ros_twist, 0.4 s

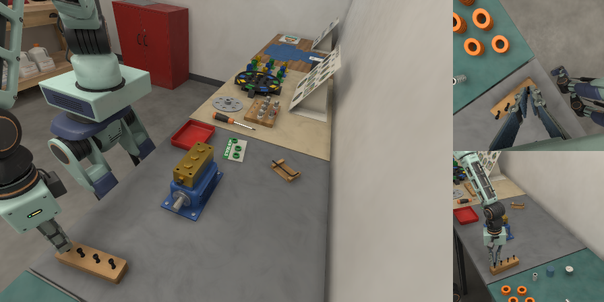R 290 -414 71, 0 1 -100, -94 33 0, 9. Base. Camera 651 -516 541, -22 73 -64, 92 37 10

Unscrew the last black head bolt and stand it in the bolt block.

twist: {linear: {x: -0.001, y: 0.000, z: -0.015}, angular: {x: 0.00, y: 0.00, z: 0.00}}
gripper: {position: 0.006}
cmd_vel: {linear: {x: 0.000, y: 0.000}, angular: {z: 0.000}}
